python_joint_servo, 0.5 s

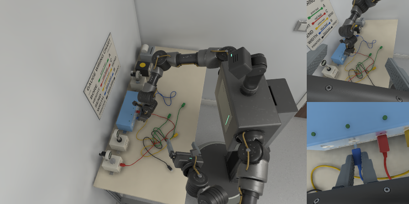R joints 74 23 -103 88 -64 -40 -14, 594 -200 880, 42 -12 -90, -26 -97 1, 15. L joints 57 71 -17 143 -48 28 -101, 359 191 1330, 17 -92 -36, -91 0 -43, 110. Torso joints 849. Base. Camera 415 605 2345, 5 -53 -85, -100 4 -8
right.servo_j([1.284, 0.405, -1.790, 1.532, -1.124, -0.699, -0.244])
right.gripper.move(0.015)
left.servo_j([0.987, 1.234, -0.298, 2.493, -0.842, 0.487, -1.757])
left.gripper.move(0.110)
torso.move(0.849)
base.move(0.000, 0.000, 0.000)

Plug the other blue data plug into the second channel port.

right.servo_j([1.287, 0.402, -1.790, 1.473, -1.086, -0.670, -0.307])
right.gripper.move(0.000)
left.servo_j([0.993, 1.226, -0.304, 2.489, -0.850, 0.484, -1.759])
